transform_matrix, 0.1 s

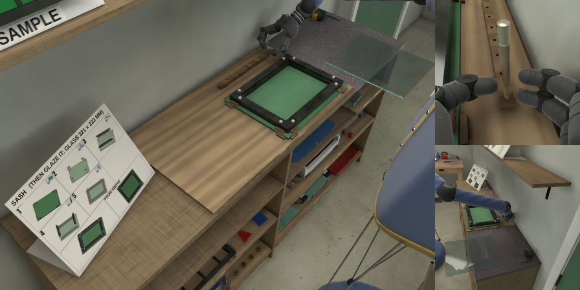R 848 -621 62, 39 71 -59, 90 -41 11, 24, tips 0 -24 159, 15 22 160, -15 23 161. Base. Camera 164 824 1124, 37 -58 -73, -84 -54 0
matrix: 0.167 0.905 0.392 0.848 0.574 -0.412 0.707 -0.621 0.801 0.106 -0.588 0.062; gripper: 0.024; thumb: 0.000 -0.024 0.159; index: 0.015 0.022 0.160; middle: -0.015 0.023 0.161
base: 0.000 0.000 0.000

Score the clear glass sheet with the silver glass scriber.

matrix: 0.257 0.905 0.338 0.847 0.734 -0.411 0.541 -0.623 0.629 0.109 -0.770 0.059; middle: -0.015 0.023 0.160
base: 0.000 0.000 -0.001
